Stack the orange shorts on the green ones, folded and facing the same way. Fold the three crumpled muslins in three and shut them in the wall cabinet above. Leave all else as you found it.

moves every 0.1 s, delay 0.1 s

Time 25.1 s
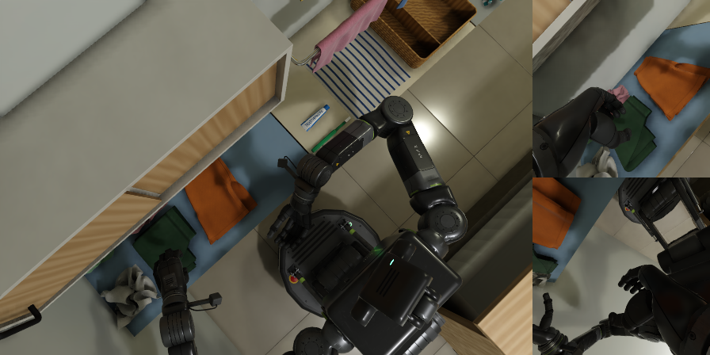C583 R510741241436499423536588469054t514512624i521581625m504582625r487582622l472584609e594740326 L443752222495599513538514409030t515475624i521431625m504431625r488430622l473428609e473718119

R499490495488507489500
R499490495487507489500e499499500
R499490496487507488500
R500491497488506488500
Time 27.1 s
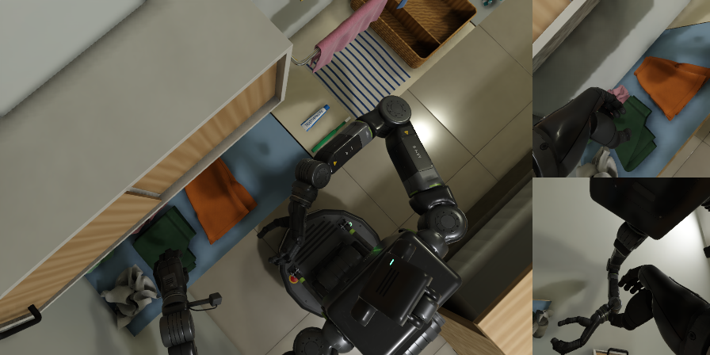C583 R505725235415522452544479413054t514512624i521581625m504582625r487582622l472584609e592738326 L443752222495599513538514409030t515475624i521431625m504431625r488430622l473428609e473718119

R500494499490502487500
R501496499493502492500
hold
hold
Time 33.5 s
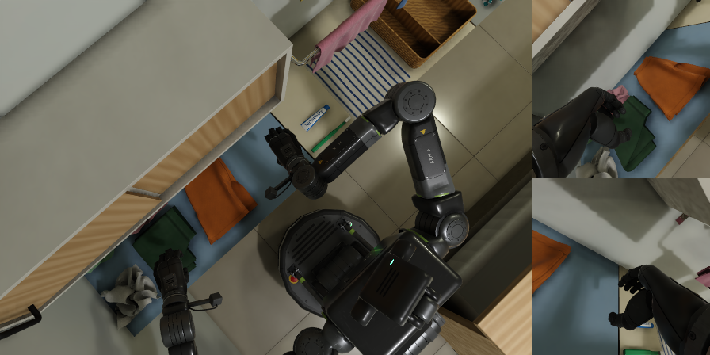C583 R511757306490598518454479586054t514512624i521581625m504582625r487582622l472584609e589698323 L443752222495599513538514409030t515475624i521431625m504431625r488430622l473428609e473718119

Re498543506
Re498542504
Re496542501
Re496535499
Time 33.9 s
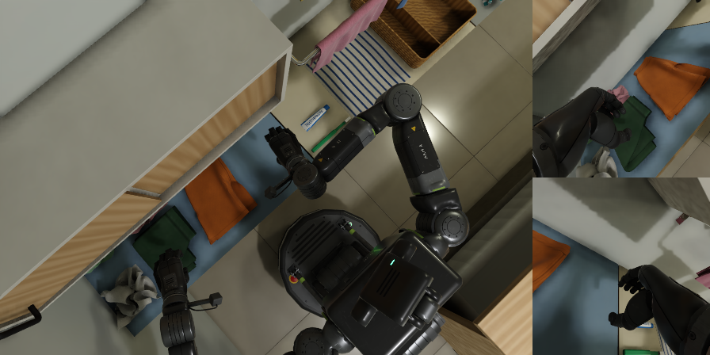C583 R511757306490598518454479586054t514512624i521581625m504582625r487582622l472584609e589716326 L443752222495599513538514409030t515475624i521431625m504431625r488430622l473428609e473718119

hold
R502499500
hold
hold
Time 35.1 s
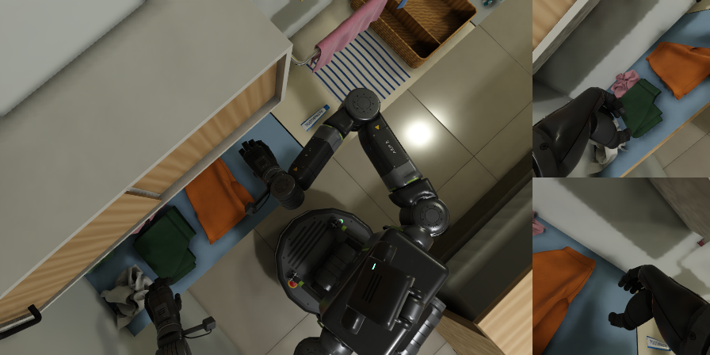C583 R490757294487598516441479578054t514512624i521581625m504582625r487582622l472584609e567725326 L436752200492599512553514416030t515475624i521431625m504431625r488430622l473428609e482718105

B512507564
B510506555
B508505542
B505503526
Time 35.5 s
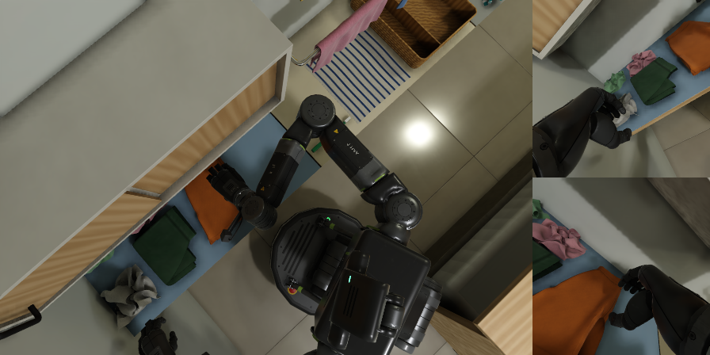C583 R469757277485598514428479566054t515512624i521581625m504582625r487582622l472584609e538725322 L433752175491599511567514427030t515475624i521431625m504431625r488430622l473428609e496718089

B502501510
hold
hold
hold
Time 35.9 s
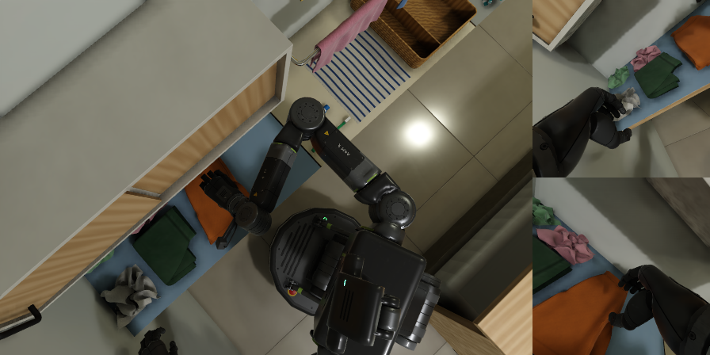C583 R466757274484598514426479564054t514512624i521581625m504582625r487582622l472584609e531725320 L434752171490599510569514429030t515475624i521431625m504431625r488430622l473428609e500718085

hold
hold
hold
hold
R492509512500501500500i500501500r500501500
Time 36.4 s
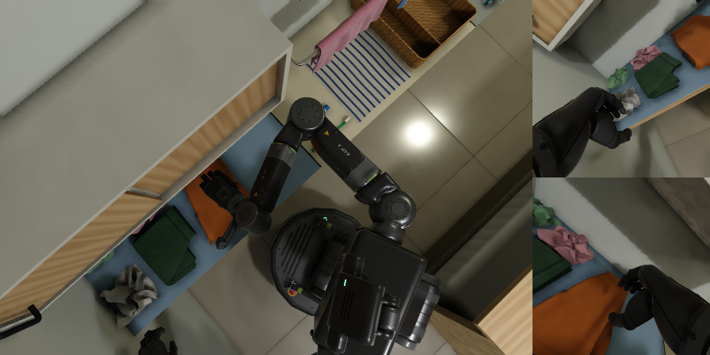C583 R466757274484598514426479564054t514512624i521581625m504582625r487582622l472584609e531725320 L433752170490599510569514429030t515475624i521431625m504431625r488430622l473428609e500718085

R483519523500503500500t501498500m500501500l500501500
R479522529500503500500r500501500
R479520528500503501500t500498500i500501500m500502500r500501500l500501500
R479517528500503501500r500501500e504505503
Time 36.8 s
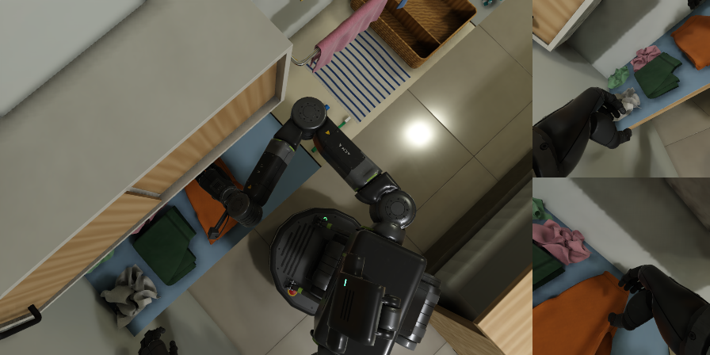C583 R460764281485598514427480566056t515511624i521582625m504582625r487583622l472585609e533729322 L433752171490599510569514429030t515475624i521431625m504431625r488430622l473428609e500718085

R479515528499503500500
R478511529498503498500
R477510530496503497500
R476508529495502496500
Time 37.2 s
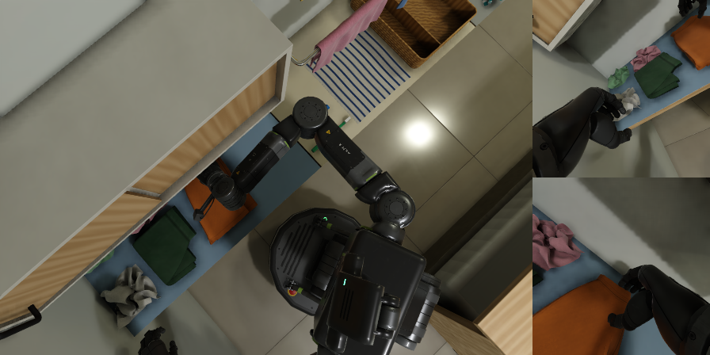C583 R451771293487598513430482569058t515510624i521583625m504584625r487583622l472586609e534731323 L433752171490599510569514429030t515475624i521431625m504431625r488430622l473428609e500719085

R477508528495502496500
R482509522495502496500e493499494
R487510516495502496500
R491511511494501495500
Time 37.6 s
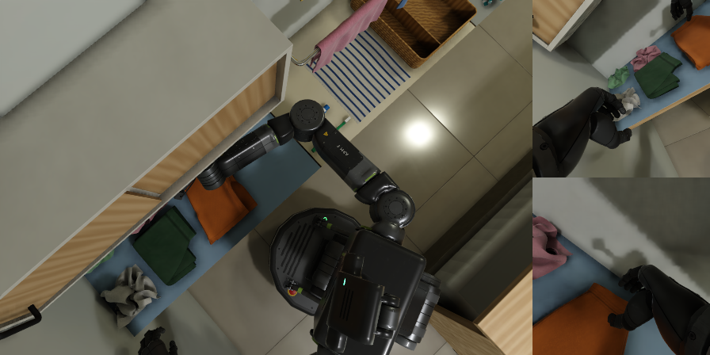C583 R441775305495600506432492573058t515510624i521583625m504584625r487583622l472586609e532732321 L433752171490599510569514429030t515475624i521431625m504431625r488430622l473428609e500718085

R495514508493500494500
R498514505494500494500
R499512502495500496500
R500509501
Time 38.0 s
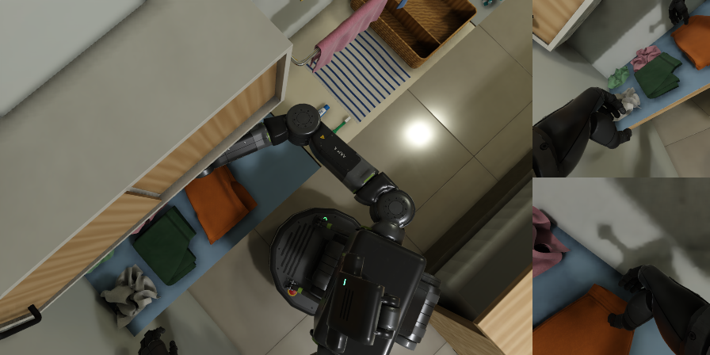C583 R438781308503600497432505573058t515510624i521583625m504584625r487583622l472586609e529733318 L433752171490599510569514429030t515475624i521431625m504431625r488430622l473428609e500718085

R501508501499500499500
R501507500
R501505500
hold
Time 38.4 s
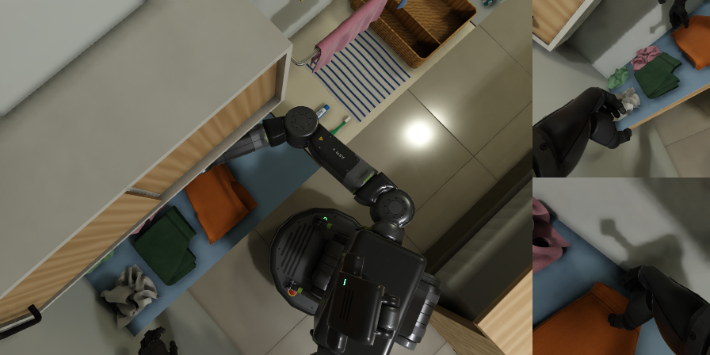C583 R438785308506600494432508573058t515510624i521583625m504584625r487583622l472586609e529735317 L433752171490599510569514429030t515475624i521431625m504431625r488430622l473428609e500718085

hold
hold
R502499500t500502500i500499500r500496500l500496500
R502499499t500508500i500496500m500498500r500494500l500494500
R502499499t500504500m500495500r500497500l500497500
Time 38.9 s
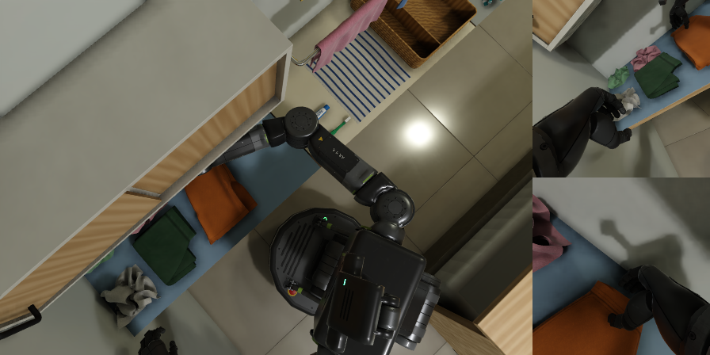C583 R438786308506600494432508573058t515510624i521583625m504584625r487583622l472585609e529735317 L433752171490599510569514429030t515475624i521431625m504431625r488430622l473428609e500718085

R502499499t500507500i500496500m500497500r500497500l500497500
R503499499t500501500i500498500
R503499499t500503500i500495500m500495500r500496500l500496500
R503499499t500502500i500496500
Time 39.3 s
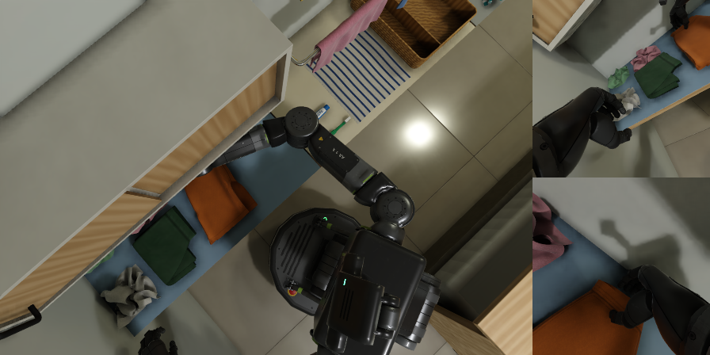C583 R439786307506600494432508573047t515517624i521578625m504580625r487578622l472580609e529736317 L433752171490599510569514429030t515475624i521431625m504431625r488430622l473428609e500718085

R503499499t500504500i500496500m500495500r500496500l500496500
R502499499t500501500i500499500m501500500r500496500l501496500
R502499499t501513497i500494499m500497499r500495500l501496500
R502499498t502524494i499487498m500493499l500497500
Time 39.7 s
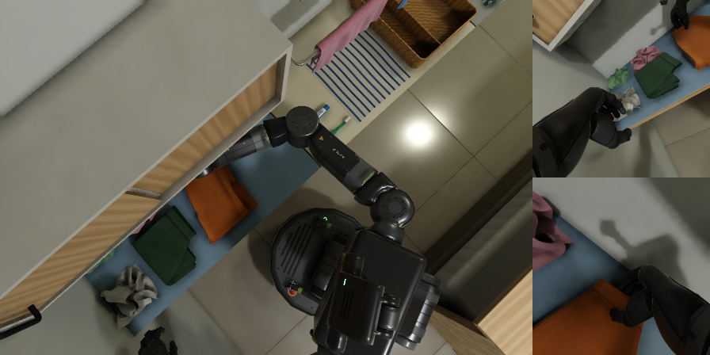C583 R439786307506600494432508573039t515520624i521574625m504575625r487573622l472574609e529736318 L433752171490599510569514429030t515475624i521431625m504431625r488430622l473428609e500718085

R503499499t503529491i499484497m500491498r500497500l500497500
R503499499t502521492i500487496m500491498r500496500l500496500
R503499499499500500500t501511496i500491497m500493498r500494500l500494500
Rt500505500i500493499m500495500r500494500l500494500
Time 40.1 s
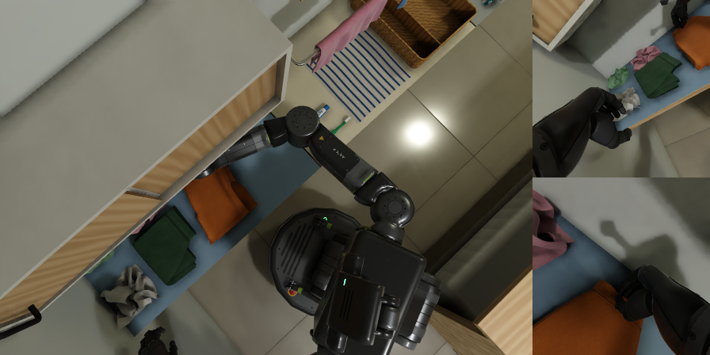C583 R440786306506600494432508573002t517546617i521561623m504566623r487568622l472570609e530736318 L433752171490599510569514429030t515475624i521431625m504431625r488430622l473428609e500718085

R502500499t500505499i500492498m500496500r500495500l500495500
R503500498t500506498i500490497m500497500r500496500l500496500
Rt500505498i499490497m500497500r500496500l500496500
R503499499
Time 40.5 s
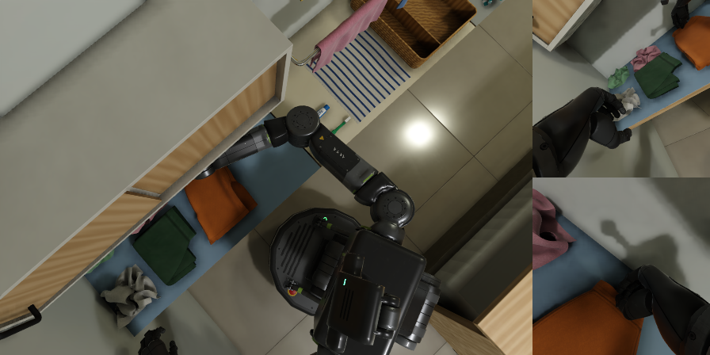C583 R441786305506600493432509573000t517547618i521561624m504561623r487562622l472563609e530736318 L433752171490599510569514429030t515475624i521431625m504431625r488430622l473428609e500718085

Rt500509497i499488497m500497500r500497500l500498500
R502500499t501512495i500487496m500496499l500498500
R503500498t501513494i500485495m500495499r500498499
Rt501514493i500484494m500495498r500497499l500498500
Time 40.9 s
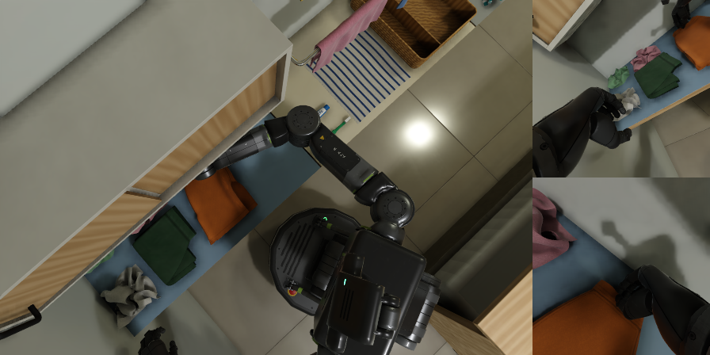C583 R441786305506600493432509573000t517547619i521560625m504559623r487558622l472560609e530736318 L433752171490599510569514429030t515475624i521431625m504431625r488430622l473428609e500718085

R503500499t501514493i499484494m501495498l500498500
Rt502515493m501495498
Ri498484494l500499500
Rt502515493m500494498r500498500l500499500
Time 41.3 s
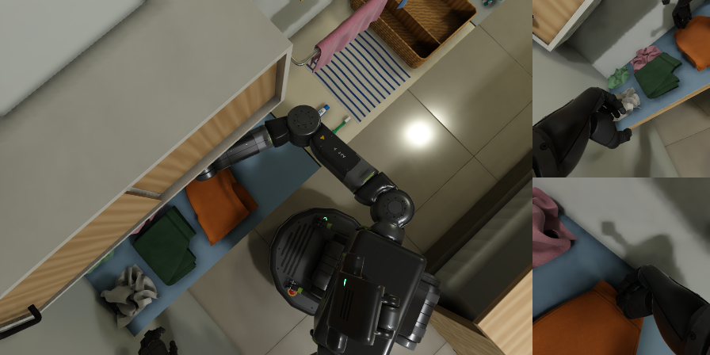C583 R442786304506600493432509573000t517548619i522559625m504557623r487556621l472558609e530736318 L433752171490599510569514429030t515475624i521431625m504431625r488430622l473428609e500718085

Ri499483494
Rt502516492l500498500
Ri499483493m500494498
R501499500i498483493r500498500
Rm501493498
Rt503517492i499482493
R502496500501500501500t503517492l501499500
R503491499502500502500m500493497
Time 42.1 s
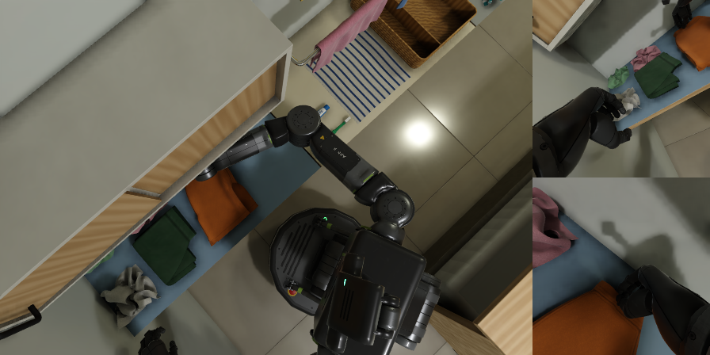C583 R442786304506600493432509573000t515548620i520559625m504556625r487553622l472555609e530736318 L433752171490599510569514429030t515475624i521431625m504431625r488430622l473428609e500718085

R503489498503500503500t503518491i499481493r500499500e501493502
R502488498503500503500l500499500
R503489498503500503500m501493497r500499500
R503490498503500502500i499480492m501492497r500499500l500499500
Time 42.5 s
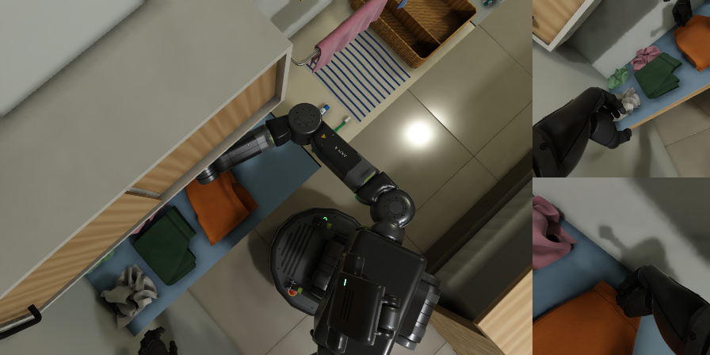C583 R442783303503600497432504573000t516548620i521559626m504556625r487552622l473554609e531734319 L433752171490599510569514429030t515475624i521431625m504431625r488430622l473428609e500718085

R503489499503500503500
R504489498504499504500t503519490r500499500l500499500
R505489498505499505500
R504489498505498505500
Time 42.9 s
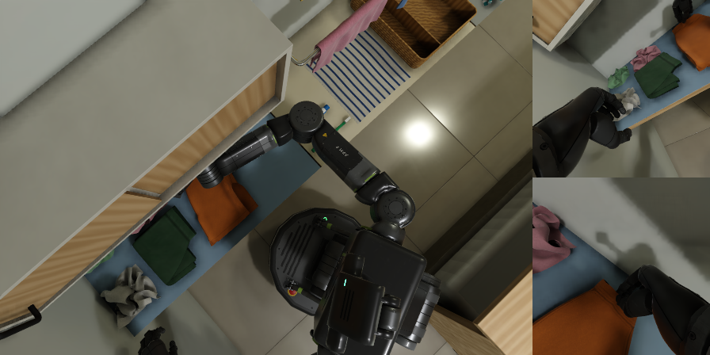C583 R443778303498600502432497573000t515548621i519558626m504555625r487551622l473553609e532733321 L433752171490599510569514429030t515475624i521431625m504431625r488430622l473428609e500718085

R504489498505498505500
R505490498505498505500
R506490498505498506500
R505491498505498505500
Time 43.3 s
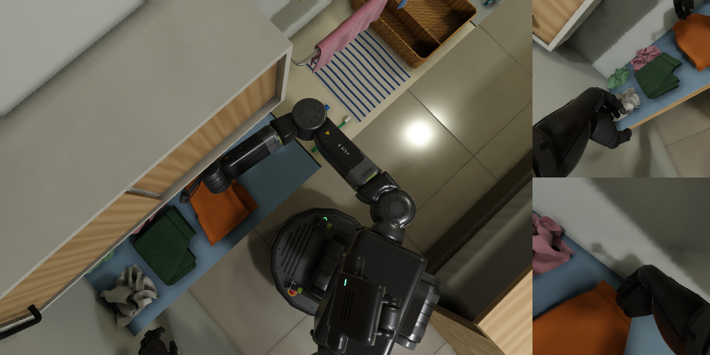C583 R444774302490599510430486570000t515548621i519559626m504555625r487551622l472552609e534732322 L433752171490599510569514429030t515475624i521431625m504431625r488430622l473428609e500718085

R504494499503499503500
R502497500
hold
hold
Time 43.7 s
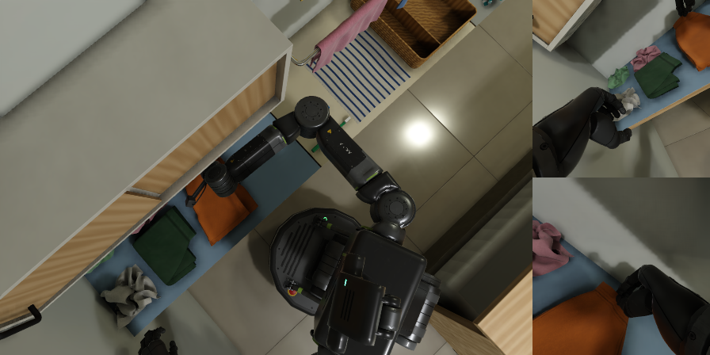C583 R445772301485598515430479568000t515548621i519559626m504555625r487551622l472552609e535732323 L433752171490599510569514429030t515475624i521431625m504431625r488430622l473428609e500718085

hold
hold
R501499500e500511498
Re500525495
Re500532492
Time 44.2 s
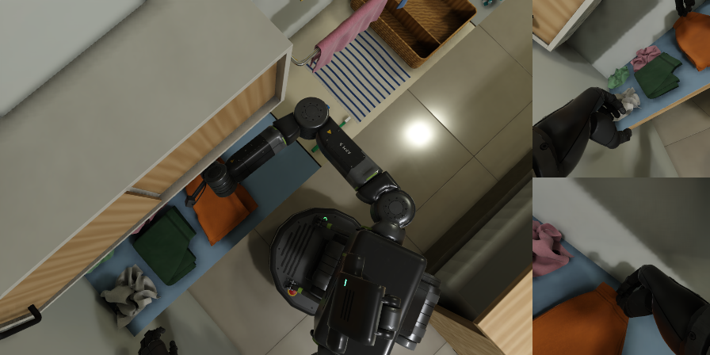C583 R445772301485598514430479568000t515548621i519559626m504555625r487551622l472552609e535733323 L433752171490599510569514429030t515475624i521431625m504431625r488430622l473428609e500718085

Re500533490
Re500532488
Re499532485
Re499531483
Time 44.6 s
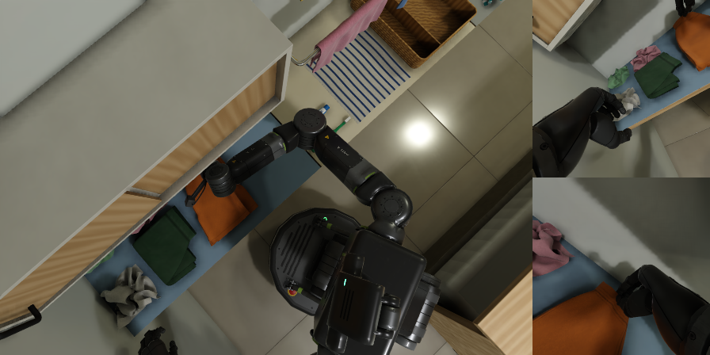C583 R445772301485598514430480568000t515548621i519559626m504555625r487551622l472552609e536747319 L433752171490599510569514429030t515475624i521431625m504431625r488430622l473428609e500718085

R501499501e499530481
Re498530478
Re497528476
Re497526475
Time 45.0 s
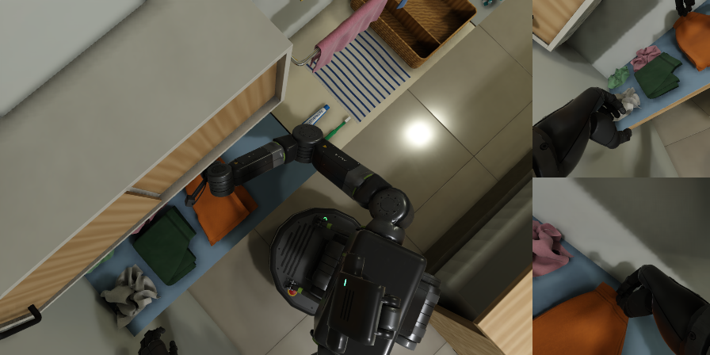C583 R445772301485598514430480568000t515548621i519559626m504555625r487551622l472552609e535760311 L433752171490599510569514429030t515475624i521431625m504431625r488430622l473428609e500718085

R504493499503499503500e500518484
R507485496506497506500
R509480494507496509500
R509479494507496509500
